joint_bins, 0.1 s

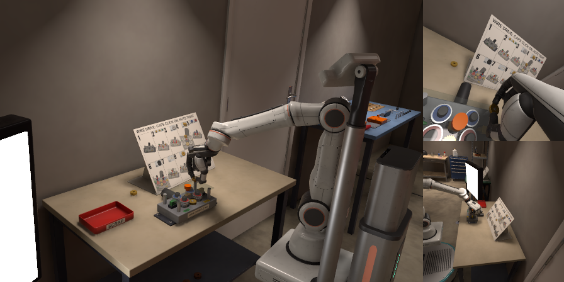R joints -16 -8 123 -51 47 54, 564 67 89, 3 -1 -100, 90 -43 3, 9, tips 20 45 154, 25 88 157, 9 63 89, -14 60 80, -31 59 72. Torso joints 355. Base. Camera -326 1218 794, 55 -77 -34, -80 -60 6

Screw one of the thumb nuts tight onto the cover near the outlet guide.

123 134 122 118 148 145 0 129 128 128 128 128 128 128 128 128 128 128 128 128 128 128 128 128 128 128
